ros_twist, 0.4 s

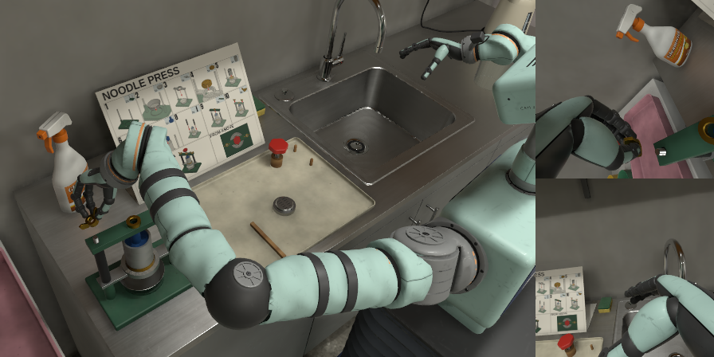R 396 -273 344, 34 73 -60, 92 -40 3, 81, tips 13 -10 103, 18 89 104, 3 90 105. L 522 532 279, -10 31 -95, -95 -32 0, 5, tips 13 -32 103, 18 -47 104, 3 -53 106. Base. Camera -88 760 996, 47 -53 -71, -69 -72 8

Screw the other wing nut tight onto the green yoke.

right_twist: {linear: {x: 0.000, y: 0.000, z: 0.000}, angular: {x: 0.00, y: 0.00, z: 0.00}}
right_gripper: {position: 0.081}
right_thumb: {thumb_x: 0.000, thumb_y: 0.000, thumb_z: 0.000}
right_index: {index_x: 0.000, index_y: 0.000, index_z: 0.000}
right_middle: {middle_x: 0.000, middle_y: 0.000, middle_z: 0.000}
left_twist: {linear: {x: -0.009, y: 0.020, z: -0.070}, angular: {x: 0.01, y: 0.01, z: 0.07}}
left_gripper: {position: 0.007}
left_thumb: {thumb_x: -0.001, thumb_y: 0.008, thumb_z: 0.001}
left_index: {index_x: 0.000, index_y: -0.004, index_z: 0.001}
left_middle: {middle_x: 0.000, middle_y: 0.000, middle_z: 0.000}
cmd_vel: {linear: {x: 0.000, y: 0.000}, angular: {z: 0.000}}
